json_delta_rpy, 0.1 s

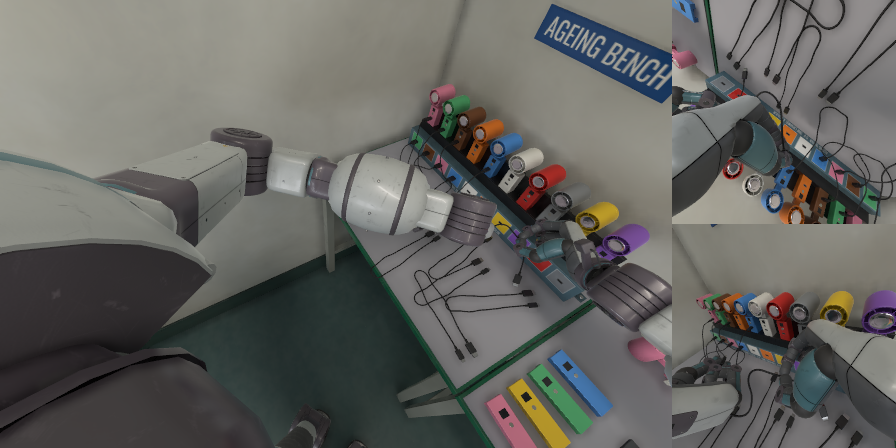R 655 -132 145, 16 66 -74, 97 -23 0, 0, tips 24 43 133, 30 59 133, 9 56 79. L 690 11 153, 90 33 -28, -3 71 71, 0, tips 21 -47 153, 25 -69 155, 9 -56 78. Base. Camera 107 39 743, 47 31 -82, 54 -84 0

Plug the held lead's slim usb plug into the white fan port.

{"right": {"position": {"x": 5.6, "y": 4.4, "z": -5.6}}, "left": {"position": {"x": 7.8, "y": -2.9, "z": -1.5}, "rotation": {"roll": 5.4, "pitch": -0.8, "yaw": -5.2}}}
